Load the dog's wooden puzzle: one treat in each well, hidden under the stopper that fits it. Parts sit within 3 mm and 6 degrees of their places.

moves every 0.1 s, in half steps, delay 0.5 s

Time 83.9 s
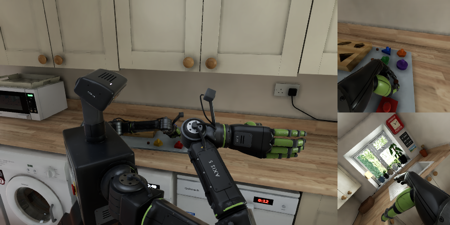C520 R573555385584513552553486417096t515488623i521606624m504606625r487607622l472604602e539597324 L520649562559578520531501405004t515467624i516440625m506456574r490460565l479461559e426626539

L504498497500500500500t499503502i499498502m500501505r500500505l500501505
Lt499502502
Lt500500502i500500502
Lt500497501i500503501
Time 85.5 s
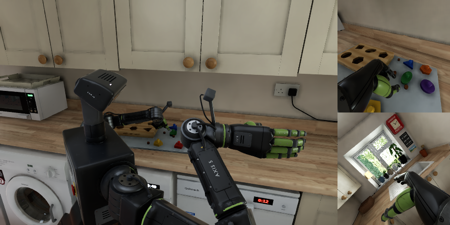C520 R573555385584513552553486417096t515488623i521606624m504606625r487607622l472604602e539598324 L497639573549581533556500417013t515473625i515433626m507457574r490460566l479461560e414618542

L490514514497472505500e524452508
L492512511497478505500e521464505
L495506505496486503500e514480502
hold
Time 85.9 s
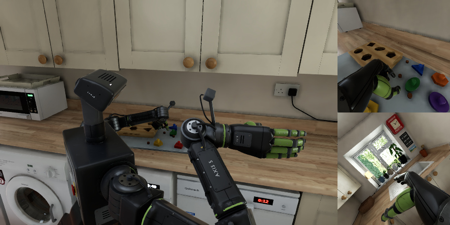C520 R573555385584513552553486417096t515488623i521606624m504606625r487607622l472604602e539598324 L494642577536584540574500433016t515475624i515432625m507457574r490460566l479461560e422620542

hold
L498498500
hold
L499502504
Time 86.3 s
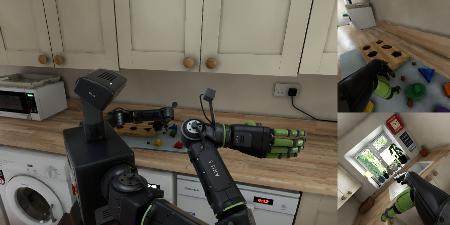C520 R573555385584513552553486417096t515488623i521606624m504606625r487607622l472604602e539597324 L492646580525587543586501448016t515475624i515432625m507457574r490460566l479461560e428612543

L497510519
L497520533500498500500
L498526537
L501528530
L502524522500500498500
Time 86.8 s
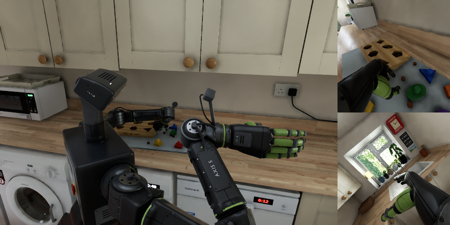C520 R573555385584513552553486417096t515488623i521606624m504606625r487607622l472604602e539597324 L492646580524587543586501449016t515475624i515432625m507457574r490460566l479461560e429611543

L504518513
L503510506
hold
hold
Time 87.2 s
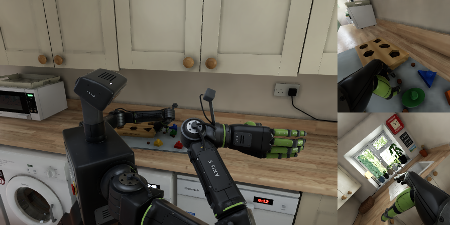C520 R573555385584513552553486417096t515488623i521606624m504606625r487607622l472604602e539597324 L492651587524587543587501450016t515475624i515432625m507457574r490460566l479461560e429612543

hold
hold
hold
L496496499
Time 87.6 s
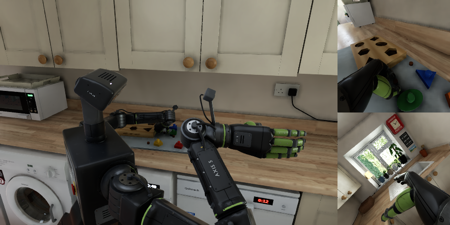C520 R573555385584513552553486417096t515488623i521606624m504606625r487607622l472604602e539597324 L493654590524587543587500450016t515475624i515432625m507457574r490460566l479461560e430613542

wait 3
L498500500t500494500i500505500
hold
Lt500494500i500505500
Lt500495500i501505500
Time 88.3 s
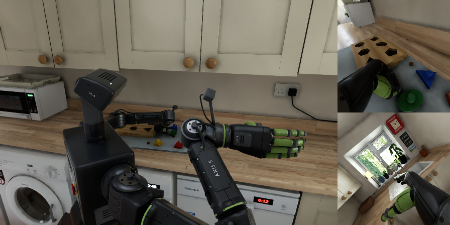C520 R573555385584513552553486417096t515488623i521606624m504606625r487607622l472604602e539597324 L493654590524587543587500450016t515475624i515432625m507457574r490460566l479461560e430613543

Lt500496500i501505500
Lt500495500i501505500
Lt500498499i500502499
L498494500t501494498i501506498m500500499r500500499l500500499
L494478501500498500500t501490496i501510496m500500497r500500497l500500497
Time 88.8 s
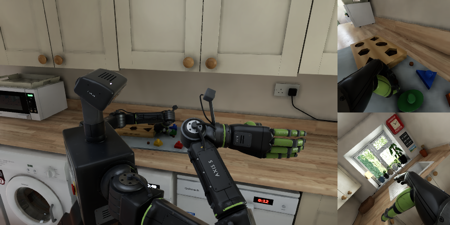C520 R573555385584513552553486417096t515488623i521606624m504606625r487607622l472604602e539597324 L493654590524587543587500450008t515469624i515436625m507457574r490460566l479461560e430614543

L487456506500496500500t501489496i502511496l501500497
L462442518500490500500t501489497m500500497r500500497e479472508
L436438531500482500500m500500497r500500497l501499497e467466509
L418446542500478500500i501510497m500500497
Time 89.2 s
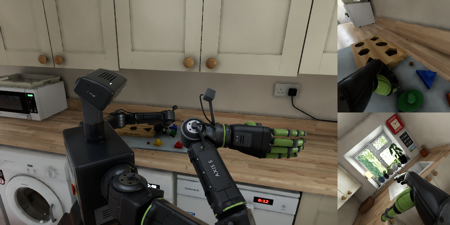C520 R573555385584513552553486417096t515488623i521606624m504606625r487607622l472604602e539597324 L493654590524587543587500450004t515467625i516439626m507457574r490460566l479461560e430614543

L410458547500478500500m500500497r500500497l500500498
L405476550500478500500m500500497r500500497l500500498
L403492550500478500500
L403504548500478500500m500500497r500499498l500499498
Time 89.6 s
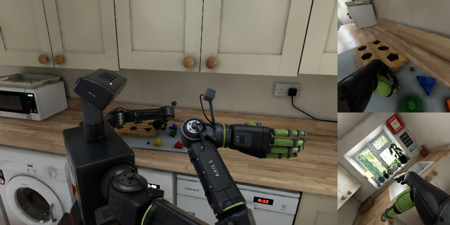C520 R573555385584513552553486417096t515488623i521606624m504606625r487607622l472604602e539597324 L489647592523587544588500453003t515466624i516440625m507457571r490460563l479461557e428610543

L407510548500478500500
L422510541500482500500m500500497r500499499
L440506530502486502500
L466502516502492502500m500499498r499499499l500499499
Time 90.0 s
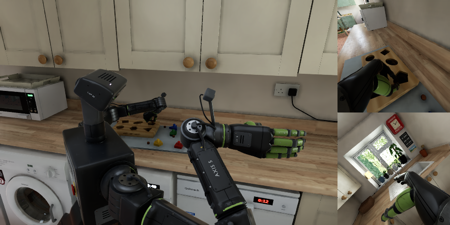C520 R573555385584513552553486417096t515488623i521606624m504606625r487607622l472604602e539598324 L470638602516587547595500468002t515466624i516440625m507456568r490460559l479461554e418606545

hold
hold
L499496496r500499499
L497500496
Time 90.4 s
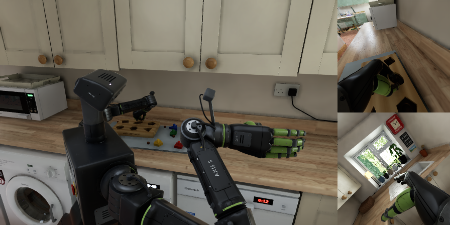C520 R573555385584513552553486417096t515488623i521606624m504606625r487607622l472604602e539598324 L451640612508587548599500483002t515466624i516440625m507456565r491459557l479460552e409605544

L493512497e496496501
L493524497
L496526499
L498524498
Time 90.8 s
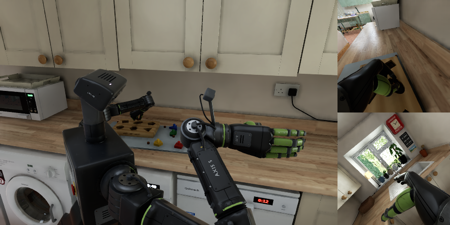C520 R573555385584513552553486417096t515488623i521606624m504606625r487607622l472604602e539598324 L446641614506587549599501486003t515466624i516440625m507455563r490458557l478459551e408605544

L497512496
hold
hold
L500496498
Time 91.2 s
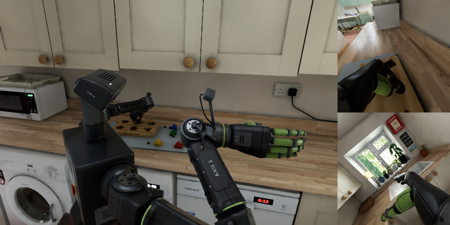C520 R573555385584513552553486417096t515488623i521606624m504606625r487607622l472604602e539598324 L446643614506587549599501486003t515466624i516440625m507455563r490458556l478459551e407605544

hold
L501498496
L503498495
L503498495
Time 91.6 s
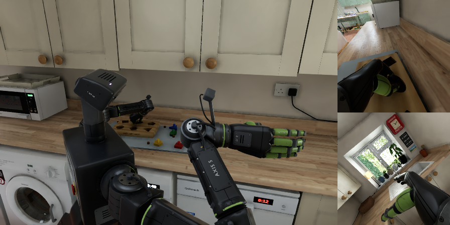C520 R573555385584513552553486417096t515488623i521606624m504606625r487607622l472604602e539598324 L445647614506587549599501486003t515466624i516440625m507455563r490458556l478459551e407606544

hold
hold
hold
hold
hold
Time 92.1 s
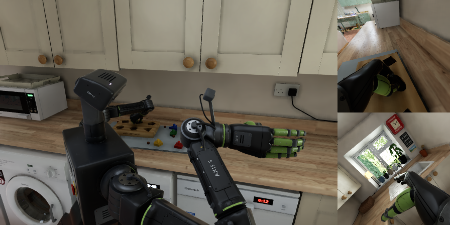C520 R573555385584513552553486417096t515488623i521606624m504606625r487607622l472604602e539598324 L446647614506587549599501486003t515466624i516440625m507455563r490458556l478459551e407606544

hold
Lt500495498i501505498
L500496498t500499500i500501500
Lt500502500i500498500
Lt500504500i499496500
Lt500507500i500493500m500500502r500501502l500501501
Lt500507500m500503504r500503503l501503503
Lt500504500i500497500m500501507r500501506l500502505
Lt500504500m499500506r500501504l500501503
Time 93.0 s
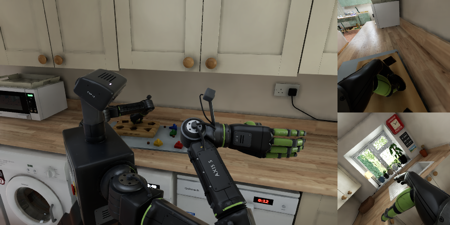C520 R573555385584513552553486417096t515488623i521606624m504606625r487607622l472604602e539598324 L446647614506587549599501486005t515467624i516439625m507455563r490458556l478459551e407606544

Lt499504500m499500506r500500503l500500502
Lt499504501i500498501m500500505r500500502l500499503
L499496496t498505501m500500502r500500502
L501496496i499498500m500499502r500500502
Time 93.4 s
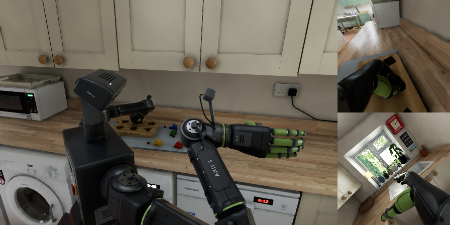C520 R573555385584513552553486417096t515488623i521606624m504606625r487607622l472604602e539598324 L446647614506587549599501486011t516472624i515433625m507457566r490460558l479461553e407606544

Lr500500502l501500501
Lt498506501i499497500r500500502
Lr500500502
Lt498507501l500501501
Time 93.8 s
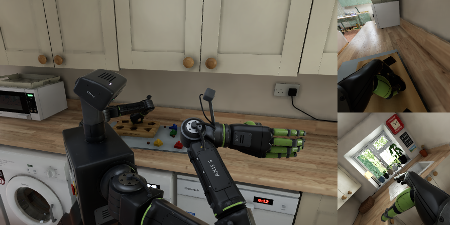C520 R573555385584513552553486417096t515488623i521606624m504606625r487607622l472604602e539598324 L446647614506587549599501486012t516472624i515433625m506457573r490460563l478461557e407606544

L503486495t497507501
L508468497500502500500t497508501
L512460496498512500500
L514472498497524505500t499501500i500501500
L516484499495534509500t501496499
L520490501495538509500
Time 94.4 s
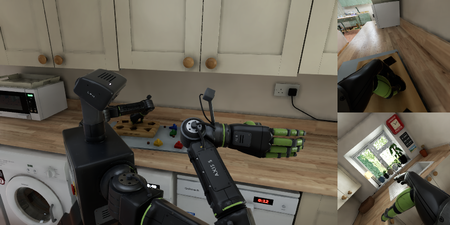C520 R573555385584513552553486417096t515488623i521606624m504606625r487607622l472604602e539598324 L446647614506587549599501487013t516472624i515433625m506456574r490460566l479461559e407606544

L523492502495538509500t501496500
L525492502495538509500t501498500
L524492500495540507500
L524492500495540507500
